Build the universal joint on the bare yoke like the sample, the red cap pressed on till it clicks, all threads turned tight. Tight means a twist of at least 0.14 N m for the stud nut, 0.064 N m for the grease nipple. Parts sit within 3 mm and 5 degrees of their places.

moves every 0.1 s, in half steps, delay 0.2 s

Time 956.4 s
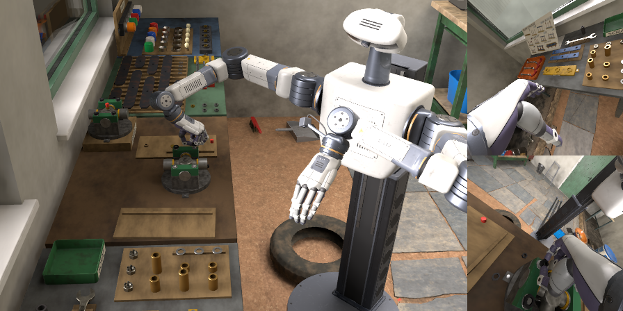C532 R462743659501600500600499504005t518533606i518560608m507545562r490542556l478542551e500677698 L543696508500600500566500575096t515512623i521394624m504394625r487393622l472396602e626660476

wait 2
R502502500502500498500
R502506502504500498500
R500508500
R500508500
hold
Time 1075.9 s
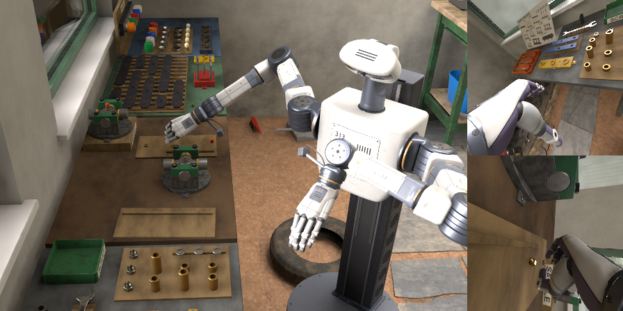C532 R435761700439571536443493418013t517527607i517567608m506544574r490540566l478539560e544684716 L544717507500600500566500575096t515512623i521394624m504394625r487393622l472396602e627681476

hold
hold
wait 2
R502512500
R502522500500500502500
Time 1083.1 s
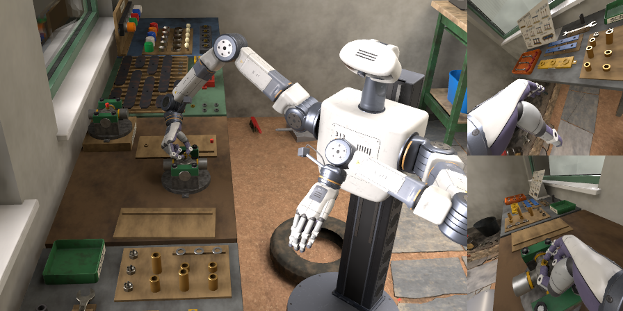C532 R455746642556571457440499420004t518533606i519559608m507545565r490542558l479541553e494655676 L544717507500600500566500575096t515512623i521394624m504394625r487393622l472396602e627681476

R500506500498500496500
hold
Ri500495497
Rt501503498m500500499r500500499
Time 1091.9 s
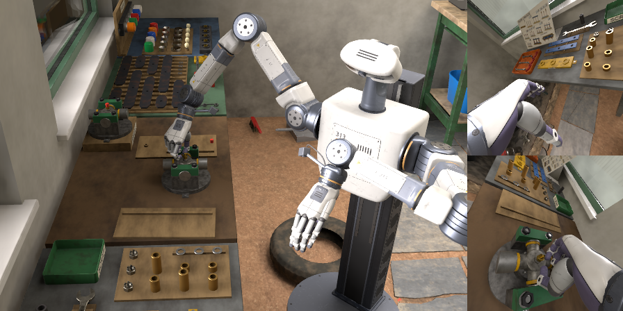C532 R450747646500600500455500411005t518533606i518562608m506543574r490540566l479539559e509637675 L544717507500600500566500575096t515512623i521394624m504394625r487393622l472396602e627681476

R533498485
R558500474
R551500488
R532500502t504501499
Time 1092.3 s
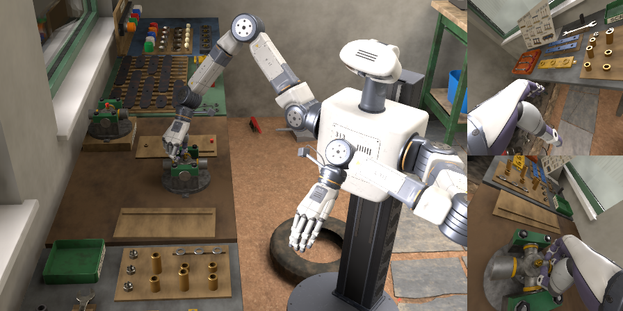C532 R450747643500600500455500411006t516532606i518562608m506543574r490540566l479539559e510637674 L544717507500600500566500575096t515512623i521394624m504394625r487393622l472396602e627681476

R519504510t502501499
R507506511m500498500
R474508524
R443508536m500498500
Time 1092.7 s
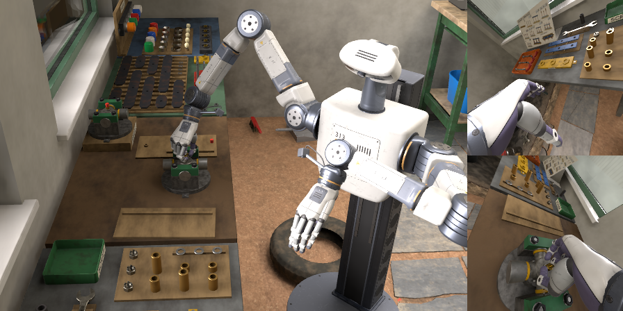C532 R457746642500600500455500411006t518532606i518562608m506545574r490540566l479539559e514635676 L544718506500600500566500575096t515512623i521394624m504394625r487393622l472396602e627681476

R446508518m500498501
R466504493t499500500m500500501
R489500485m500501500
R505496490
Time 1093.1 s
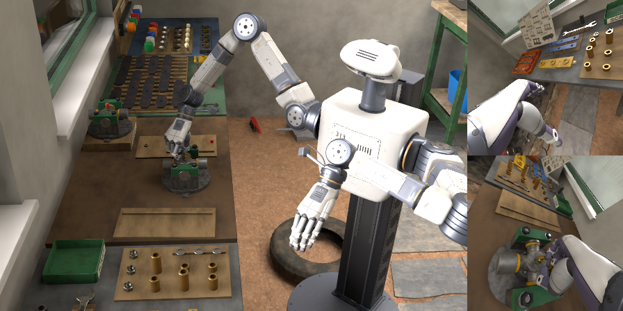C532 R449747646500600500455500411005t518532606i518562608m506543574r490540566l479539559e510637675 L544717507500600500566500575096t515512623i521394624m504394625r487393622l472396602e627681476

R533498483e516486499
R556500472
R546502475
R532502480
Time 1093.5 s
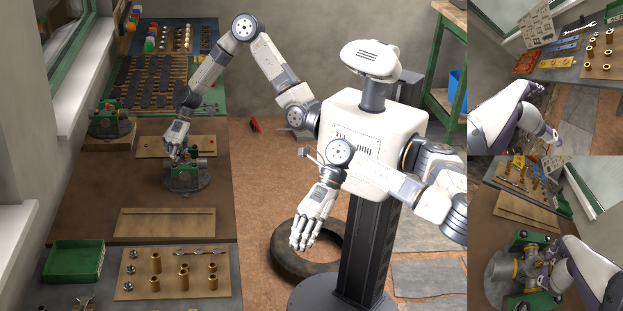C532 R450747643500600500454500411005t515532606i518562608m506543574r490540566l479539559e510637674 L544717507500600500566500575096t515512623i521394624m504394625r487393622l472396602e627681476

Rt507501499m500500501
R504502494
Rt501500500
Rt499500500
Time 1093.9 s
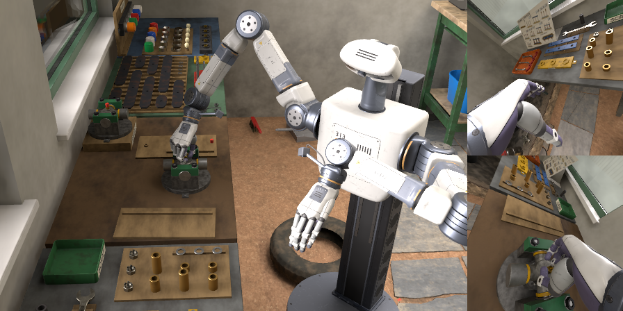C532 R456747640500600500455500411006t518532606i518562608m506544574r490540566l479539559e512635675 L545717507500600500566500575096t515512623i521394624m504394625r487393622l472396602e627681476

R498500502t498500500
R498500502
hold
hold
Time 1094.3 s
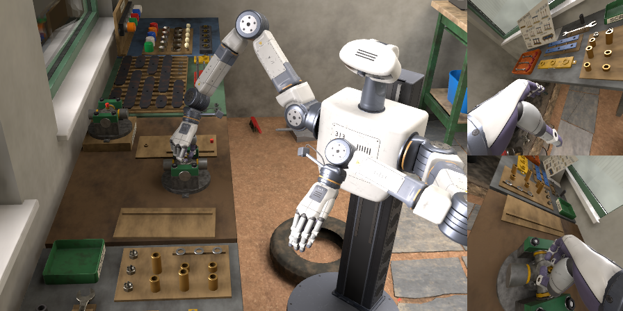C532 R456747640500600500455500411006t518532606i518562608m506544574r490540566l479539559e512635675 L544717507500600500566500575096t515512623i521394624m504394625r487393622l472396602e627681476

hold
R505500512
R510500521
R510502521
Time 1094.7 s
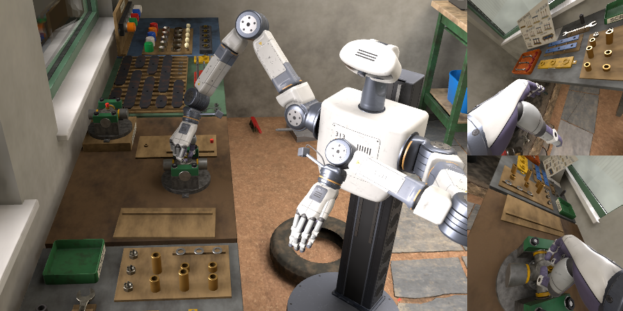C532 R456747640500600500455500411006t517532606i518562608m506544574r490540566l479539559e512635675 L544717507500600500566500575096t515512623i521394624m504394625r487393622l472396602e627681476

R501504516
R472506526m500498499
R443506538
R446506524m500497499
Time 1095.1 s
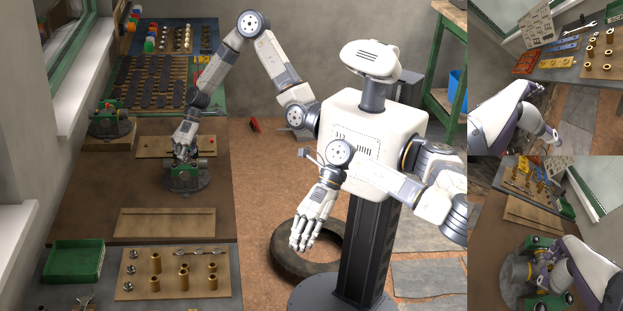C532 R457747642500600500455500411007t517532606i518562608m506546576r490540566l479539559e513635675 L544718507500600500566500575096t515512623i521394624m504394625r487393622l472396602e627681476

R471504492
R491498483
R505496488
R531498482m500501500
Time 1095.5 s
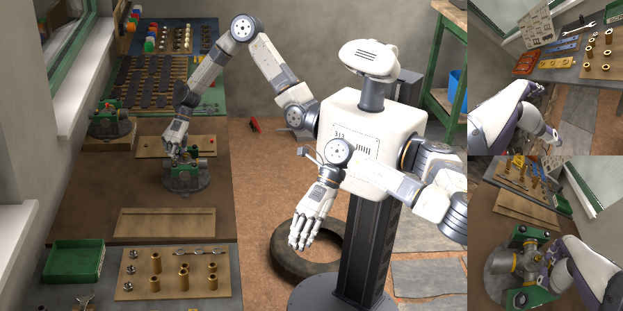C532 R448748646501600500455500411005t517532606i518561608m506543574r490540566l479539559e508638674 L544717508500600500566500575096t515512623i521394624m504394625r487393622l472396602e627681476

R556500476
R553500488
R538500501t506500500
R521502508t504501500m500499500
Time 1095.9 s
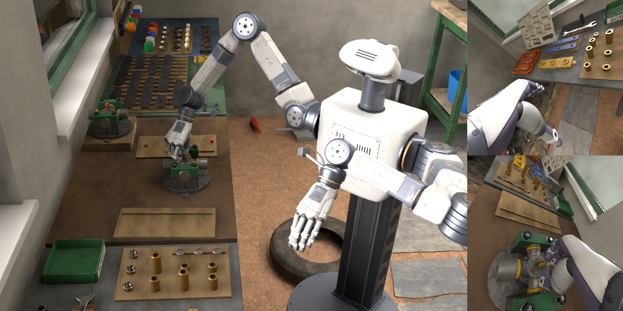C532 R452747643499600500454500411006t512532606i518562608m506544574r490540566l479539559e511636674 L544717507500600500566500575096t515512623i521394624m504394625r487393622l472396602e627681476

R509506509t501500500m500498500
R476508522m500498500
R445508532t499500500m500498501
R444508518
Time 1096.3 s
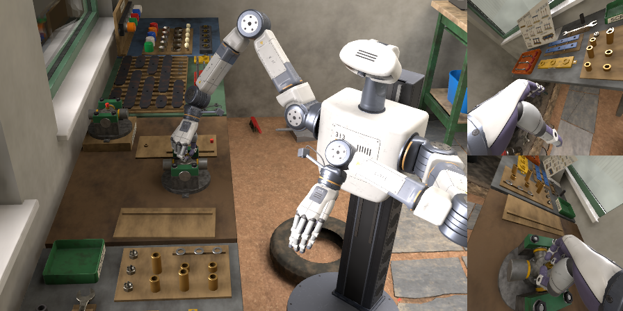C532 R457746643500600500455500411006t519532606i518561608m506545573r490540566l479539559e514635675 L544718507500600500566500575096t515512623i521394624m504394625r487393622l472396602e627681476

R469506492
R489500485m500501500
R505496490
R533498485
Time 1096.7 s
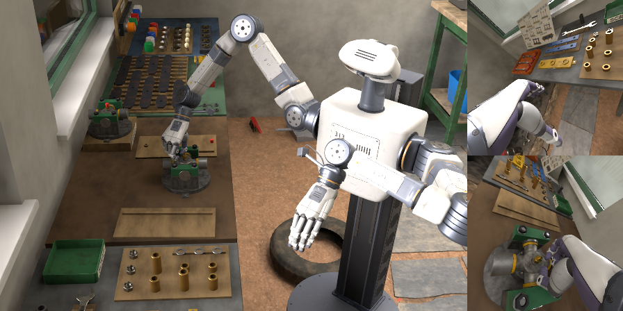C532 R448748646501600500455500411005t518532606i518562608m506543574r490540566l479539559e508638674 L544717507500600500566500575096t515512623i521394624m504394625r487393622l472396602e627681476

R556500476
R551500486
R534498505
R519502510t502501499
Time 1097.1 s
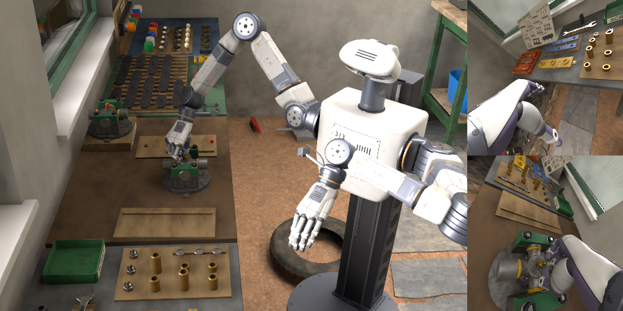C532 R453748643500600500454500411006t514531607i518562608m506543574r490540566l479539559e511636675 L544717507500600500566500575096t515512623i521394624m504394625r487393622l472396602e627681476

R509506511t501501500m500498500
R476508522m500498500
R445508532t499500500m500498501
R442508518
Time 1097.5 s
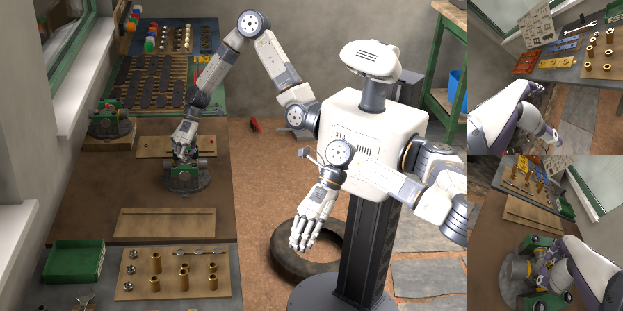C532 R457746643500600500455500411006t518532606i518561608m506544573r490540566l479539559e514635676 L545718507500600500566500575096t515512623i521394624m504394625r487393622l472396602e627681476

R466506493m500500501
R489500487m500501500
R505496490
R533498483
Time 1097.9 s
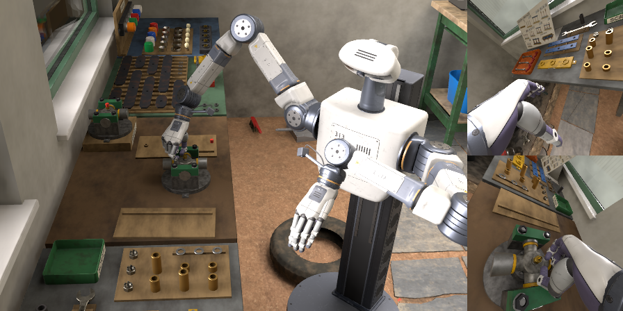C532 R448748646501600500455500411005t517532606i518562608m506543574r490540566l479539559e508638674 L544717507500600500566500575096t515512623i521394624m504394625r487393622l472396602e627681476

R556500474
R551500488t502500500
R534498503t505501500
R519502510t503501499
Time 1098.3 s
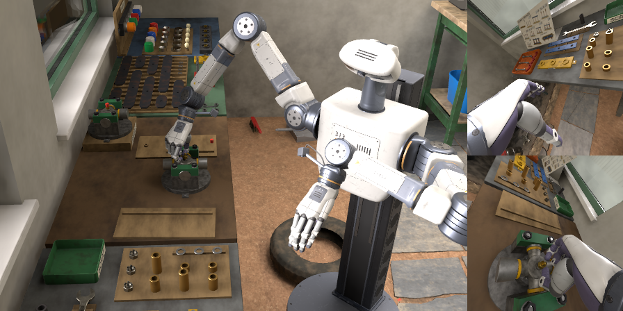C532 R453748643500600500454500411006t513532607i518562608m506543574r490540566l479539559e511636675 L544717507500600500566500575096t515512623i521394624m504394625r487393622l472396602e627681476

R509506509t501500500
R476508522m500498500
R445508532t499500500
R444506518m500499502
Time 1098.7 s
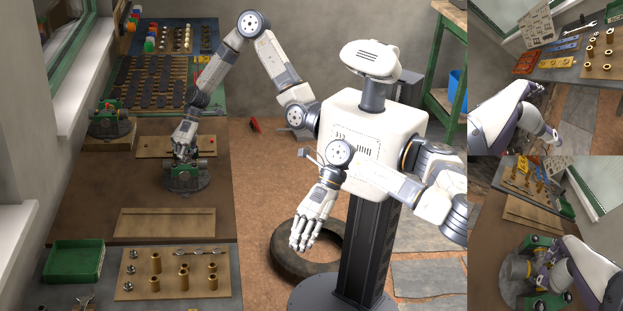C532 R457747643500600500455500411006t518532606i518562608m506544573r490540566l479539559e514635676 L545718507500600500566500575096t515512623i521394624m504394625r487393622l472396602e627681476

R466504493m500500501
R489500485
R505496490
R533498483
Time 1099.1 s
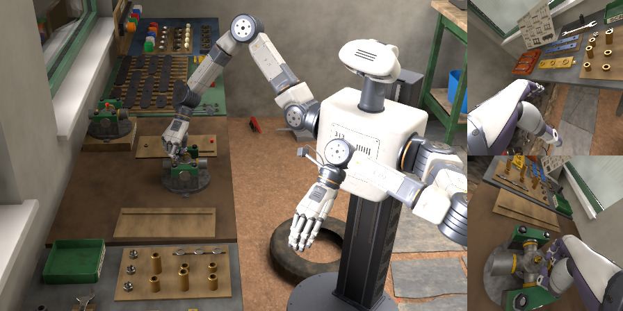C532 R448748646501600500455500411005t517532606i518562608m506543574r490540566l479539559e508638674 L544717507500600500566500575096t515512623i521394624m504394625r487393622l472396602e627681476

R556500474
R553500488
R536500505t505501499
R519502510
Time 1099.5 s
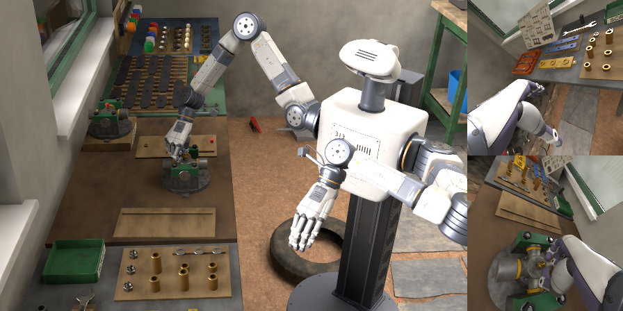C532 R453747643500600500454500411006t513531607i518562608m506543575r490540566l479539559e511636675 L544717507500600500566500575096t515512623i521394624m504394625r487393622l472396602e627681476

R507506511m500499499
R472508522m500499500
R441508532
R442506518
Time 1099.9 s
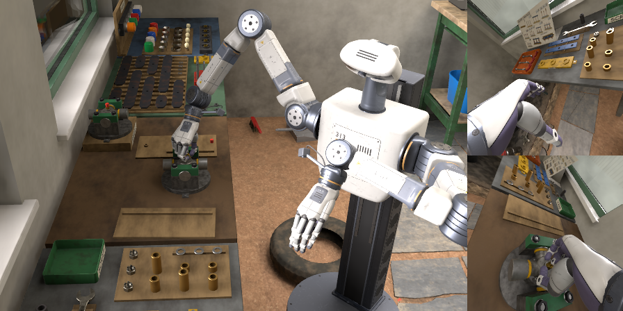C532 R457747643500600500455500411006t518532606i518561608m506544574r490540566l479539559e514635676 L545717507500600500566500575096t515512623i521394624m504394625r487393622l472396602e627681476

R468504494t499500501
R489500485
R505496490
R533498483
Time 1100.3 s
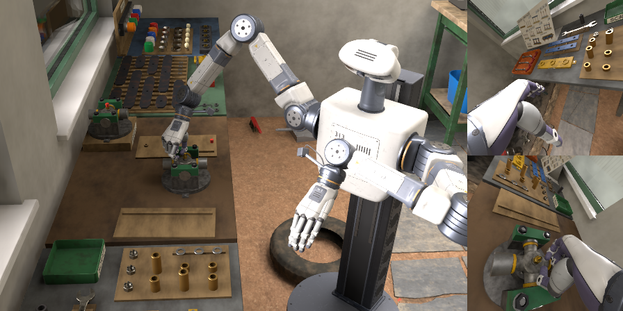C532 R448748646500600500455500411006t518532606i518562608m506543574r490540566l479539559e508638675 L544717507500600500566500575096t515512623i521394624m504394625r487393622l472396602e627681476

R554500472
R546500475
R525500484t506502499
hold
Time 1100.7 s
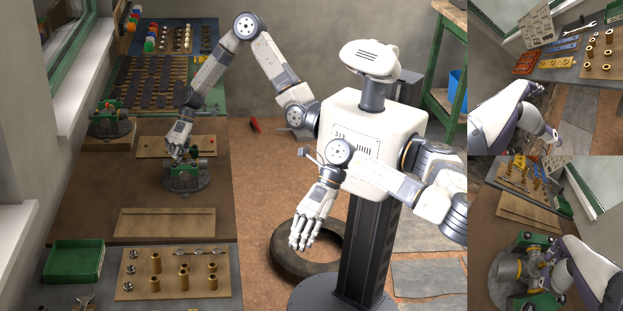C532 R453747643500600500454500411007t513531607i518562608m506543574r490540566l479539559e511636675 L544717507500600500566500575096t515512623i521394624m504394625r487393622l472396602e627681476

Rt501501499
hold
Rt499500500
hold
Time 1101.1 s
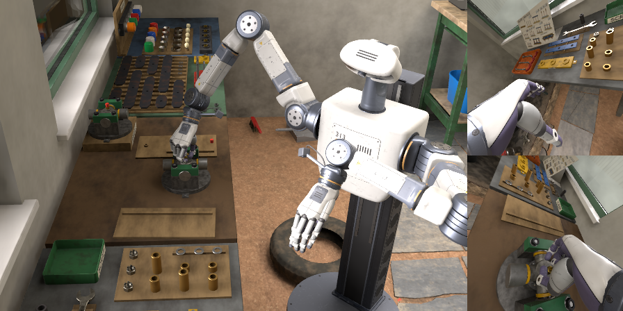C532 R456747640500600500455500411005t518533606i518562608m506543574r490540566l479539559e513636675 L544717507500600500566500575096t515512623i521394624m504394625r487393622l472396602e627681476

R502498498
hold
R500500500
hold
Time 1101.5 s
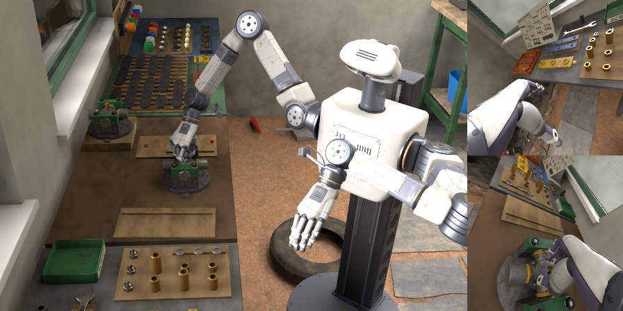C532 R456747640500600500455500411005t518533606i518562608m506543574r490540566l479539559e513635675 L544717507500600500566500575096t515512623i521394624m504394625r487393622l472396602e627681476

hold
R505500510
R510500521
R509502519
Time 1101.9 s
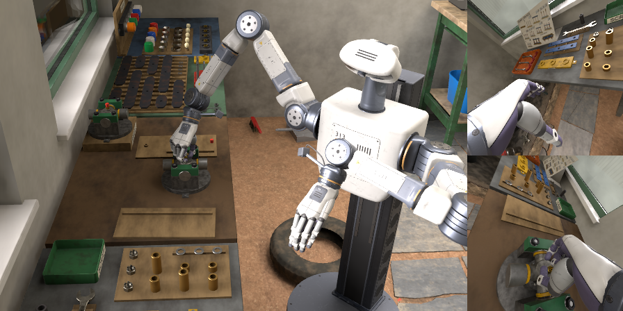C532 R456747641500600500455500411005t518533606i518562608m506543574r490540566l479539559e513635675 L544717507500600500566500575096t515512623i521394624m504394625r487393622l472396602e627681476

R499504516
R468506522
R442506530m500500501
R445506516
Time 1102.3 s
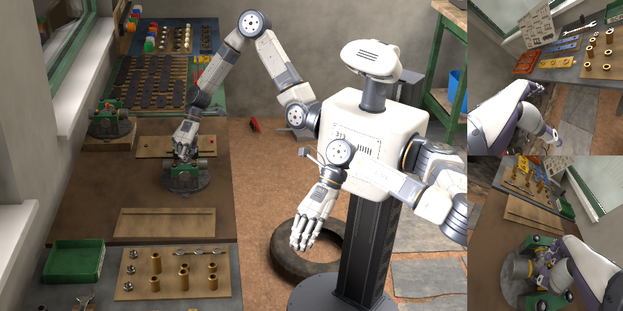C532 R457747644500600500455500411005t518533606i518562608m506543573r490540566l479539559e514635676 L545717507500600500566500575096t515512623i521394624m504394625r487393622l472396602e627681476

R471504492
R491498487
R505496490
R531498482
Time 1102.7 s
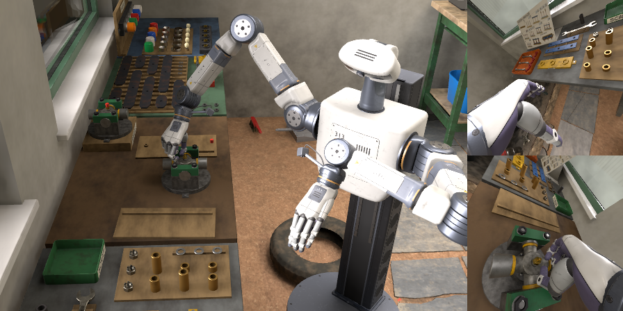C532 R448748645500600500455500411005t518533606i518562608m506543574r490540566l479539559e509638675 L544717507500600500566500575096t515512623i521394624m504394625r487393622l472396602e627681476

R556500474
R553502488
R542502501
R522500506t506501499
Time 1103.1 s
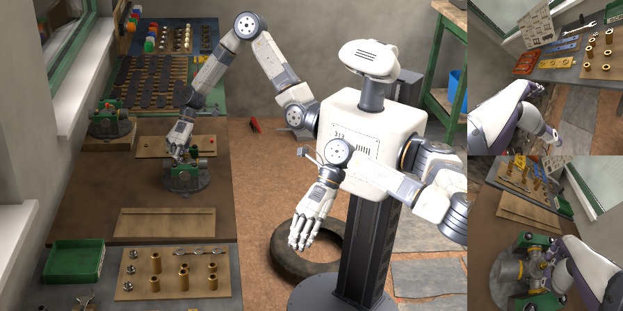C532 R454747643500600500454500411006t511532607i518562608m506543574r490540566l479539559e512636675 L544717508500600500566500575096t515512623i521394624m504394625r487393622l472396602e627681476

R508504507t502500500
R470506520t499500500m500499501e481508492
R441506532t499500500
R444506518t499500500
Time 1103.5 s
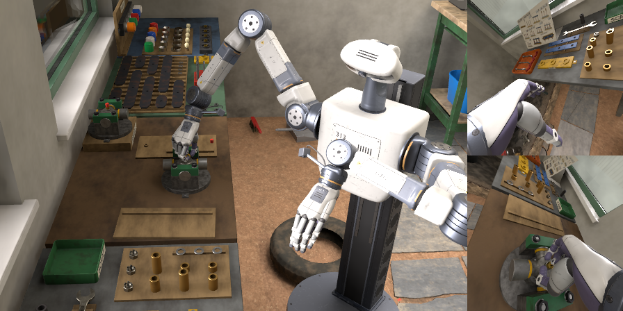C532 R457747643500600500455500411006t519532606i518561608m506544574r490540566l479539559e514635676 L545717507500600500566500575096t515512623i521394624m504394625r487393622l472396602e627681476

R469504492i500499500
R491500485
R505496490
R533498483
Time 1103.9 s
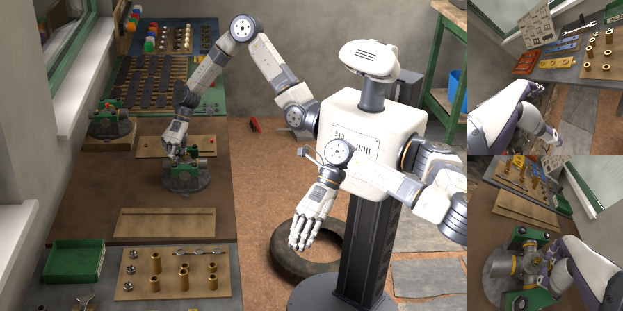C532 R448748645500600500455500411005t518532606i518562608m506543574r490540566l479539559e508638674 L544717507500600500566500575096t515512623i521394624m504394625r487393622l472396602e627681476

R556500474
R553500488
R536500503t506501499
R519502510
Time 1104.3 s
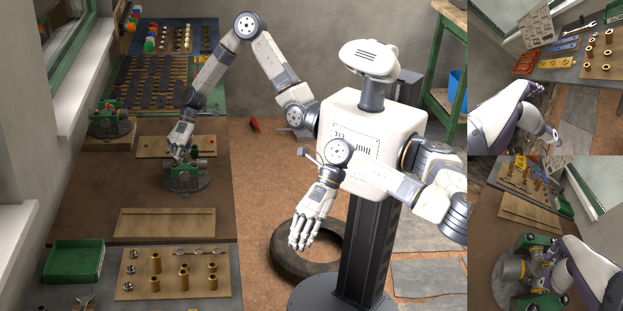C532 R455748642500600500454500411007t514531607i518562608m506543574r490540566l479539559e511636675 L544717508500600500566500575096t515512623i521394624m504394625r487393622l472396602e627681476

R501506510
R466504521t499500500
R439504531t499500500
R445506516
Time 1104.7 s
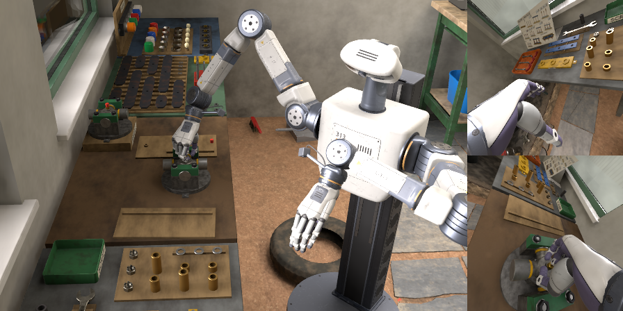C532 R457747643500600500455500411006t518532606i518562608m506543573r490540566l479539559e514635676 L545717507500600500566500575096t515512623i521394624m504394625r487393622l472396602e627681476

R469504492
R491498487
R505496490
R533498483
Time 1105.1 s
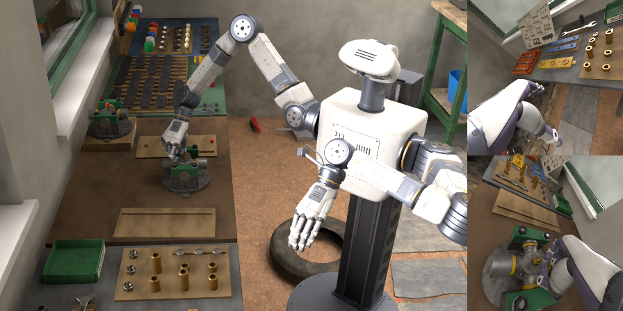C532 R448748645500600500455500411006t517532606i518562608m506543574r490540566l479539559e508638674 L544717507500600500566500575096t515512623i521394624m504394625r487393622l472396602e627681476

R556500474
R553500488
R536500503t506501500
R517502509t503501500
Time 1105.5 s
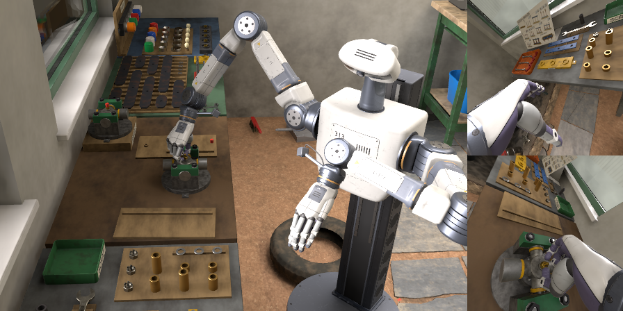C532 R455748642500600500454500411007t514531607i518562608m506543574r490540566l479539559e511636675 L544717508500600500566500575096t515512623i521394624m504394625r487393622l472396602e627681476

R501504510t501500500
R468504520
R442504530t499500500
R445504516
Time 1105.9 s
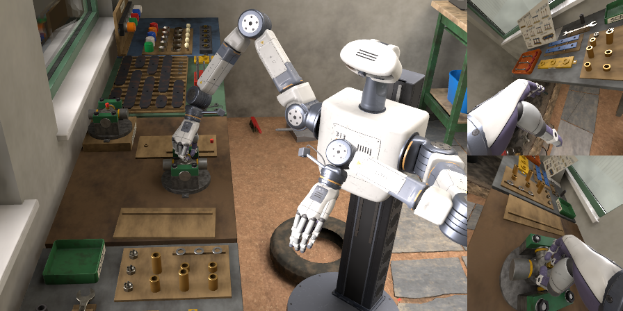C532 R457747644500600500455500411006t518532606i518562608m506543574r490540566l479539559e514635676 L545717507500600500566500575096t515512623i521394624m504394625r487393622l472396602e627681476

R468504494
R489500487
R503498490
R531498482
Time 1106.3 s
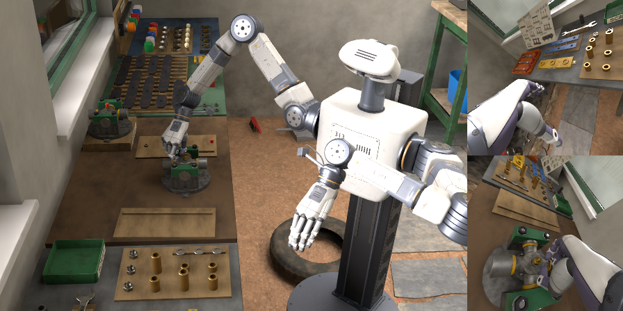C532 R448748645500600500455500411005t517532607i518562608m506543574r490540566l479539559e508638674 L544717507500600500566500575096t515512623i521394624m504394625r487393622l472396602e627681476

R556500472
R548500476
Rt507501500
Rt506502498
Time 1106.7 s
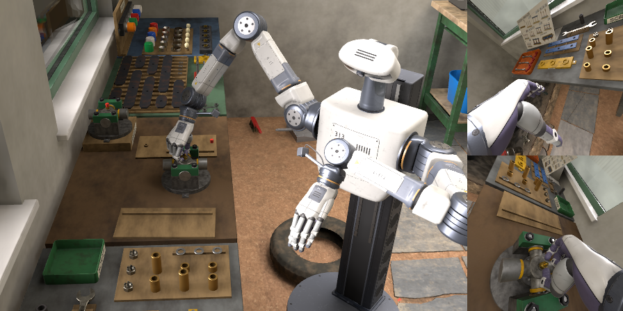C532 R454748642500600501454500411007t511531607i518562608m506543574r490540566l479539559e511636675 L544717508500600500566500575096t515512623i521394624m504394625r487393622l472396602e627681476

Rt502501499
Rt500500499
Rt499500500
R502500502t499496501i500504500
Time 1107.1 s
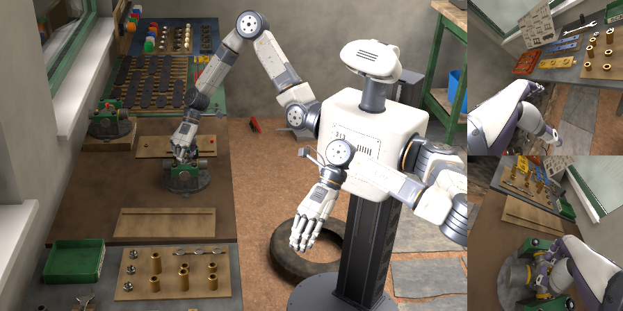C532 R456747640500600500455500411005t519533606i518562608m506543575r490540566l479539559e513635675 L544717507500600500566500575096t515512623i521394624m504394625r487393622l472396602e627681476

R504498502
R500500506500510500500t499497500
R493504510500530500500
R487506509500544500500
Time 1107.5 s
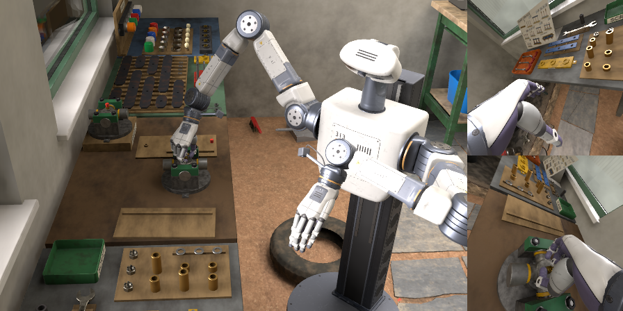C532 R456747641500600500454500411010t518529607i518565608m506543575r490540566l479539559e513635675 L544717507500600500566500575096t515512623i521394624m504394625r487393622l472396602e627681476

R485504513500548500500
R487504513500536500500
R494502506500518500500
R498500500
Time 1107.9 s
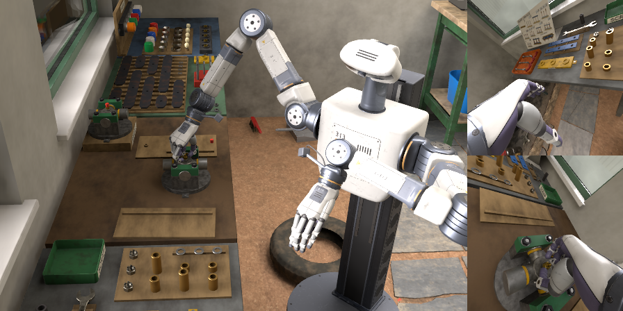C532 R454748643500600500430500429011t517529606i518566608m506543575r490540566l479539559e515635678 L544717507500600500566500575096t515512623i521394624m504394625r487393622l472396602e627681476

hold
R500500500500500500500
hold
Rt500505500i500495500
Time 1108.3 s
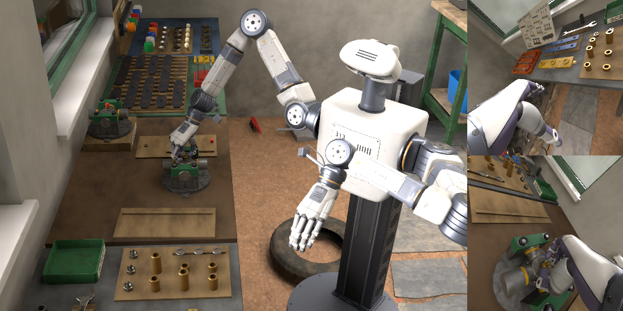C532 R453748643500600500427500432011t517529606i518566608m506543575r490540566l479539559e516636679 L544717507500600500566500575096t515512623i521394624m504394625r487393622l472396602e627681476

hold
Ri500495500
Rt501497500i501495500
Ri501495500
